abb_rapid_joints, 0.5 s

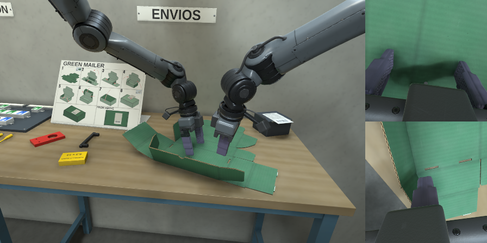R joints 46 54 -105 115 -31 -43 36, 276 -194 101, 17 14 -97, 98 -2 17, 0. L joints 36 1 -71 48 -48 -33 16, 408 -61 18, -1 -25 -97, -100 2 0, 94. Torso joints 718. Base. Camera -318 -326 435, 84 37 -38, 42 -91 3
T_ROB_R: MoveAbsJ [46.4,53.7,-105.5,114.6,-30.6,-43.2,36.2], vmax, fine, tool0;
T_ROB_R: g_MoveTo 0.0;
T_ROB_L: MoveAbsJ [35.5,1.1,-70.6,48.3,-47.8,-32.5,16.0], vmax, fine, tool0;
T_ROB_L: g_MoveTo 93.5;
Set_torso [718.3];
Set_base [0.0,0.0,0.0];

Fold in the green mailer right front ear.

T_ROB_R: MoveAbsJ [40.7,56.4,-110.6,115.9,-21.8,-53.2,30.6], vmax, fine, tool0;
T_ROB_R: g_MoveTo 0.3;
T_ROB_L: MoveAbsJ [35.3,0.6,-71.0,46.6,-46.3,-31.4,14.9], vmax, fine, tool0;
Set_torso [717.2];
Set_base [0.1,0.0,0.0];
